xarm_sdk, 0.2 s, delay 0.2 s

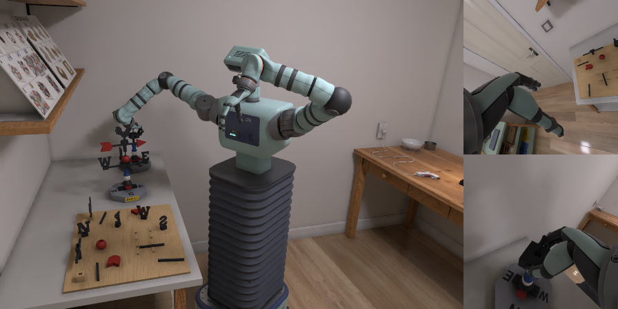R 120 -722 199, -12 -48 -87, -98 19 2, 41, tips 13 13 104, 18 66 105, 3 67 105. L 420 199 502, 0 0 -100, -100 0 0, 81, tips 13 10 103, 18 -89 104, 3 -90 105. Base. Camera 1312 885 807, -75 -57 -34, -62 79 4
right.set_servo_cartesian([119.6, -721.7, 198.6, 178.5, -29.7, -100.5])
right.set_gripper_position(435)
right.move_thumb(12.6, 12.7, 104.2)
right.move_index(17.9, 66.5, 105.2)
right.move_middle(3.3, 66.6, 105.2)
left.set_servo_cartesian([420.4, 199.4, 502.0, 179.8, 0.0, -89.9])
left.set_gripper_position(850)
left.move_thumb(12.7, 10.3, 103.3)
left.move_index(17.8, -89.0, 104.3)
left.move_middle(3.4, -89.5, 105.2)
base.move(0.0, 0.0, 0.0)

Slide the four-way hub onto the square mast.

right.set_servo_cartesian([119.7, -721.4, 163.8, 178.0, -29.1, -100.2])
right.set_gripper_position(279)
right.move_thumb(13.8, 31.4, 100.5)
right.move_index(17.2, 53.4, 103.2)
right.move_middle(3.6, 59.7, 103.9)
left.set_servo_cartesian([420.7, 198.9, 502.0, 179.8, 0.0, -89.9])
